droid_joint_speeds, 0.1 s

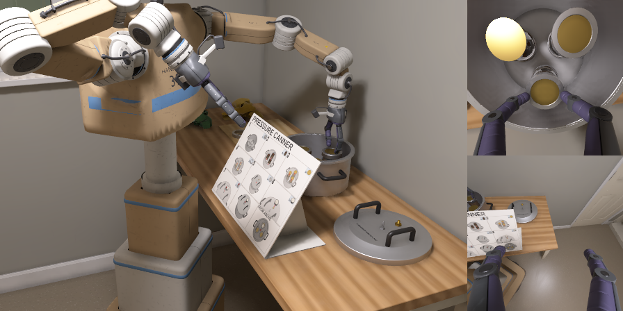R joints 18 107 23 142 -65 17 -142, 345 -339 467, 62 26 -74, 47 -88 9, 126, tips 0 -74 146, 0 74 147. L joints 88 28 -117 51 -66 15 58, 484 369 130, 0 0 -100, -51 86 0, 50, tips 0 33 146, 0 -33 146. Torso joints 656. Base. Camera 646 -1271 801, -28 87 -40, 95 31 1

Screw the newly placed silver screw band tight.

[0.00, 0.00, 0.00, 0.00, 0.00, 0.00, 0.00, 0.00, 0.000, 0.000, 0.000, 0.000, 0.000, 0.000, -0.19, 0.02, 0.55, -0.21, -0.30, -0.33, 1.56, 0.69, 0.000, 0.010, 0.010, 0.000, -0.049, 0.020, 0.000, 0.000, 0.000, 0.00]
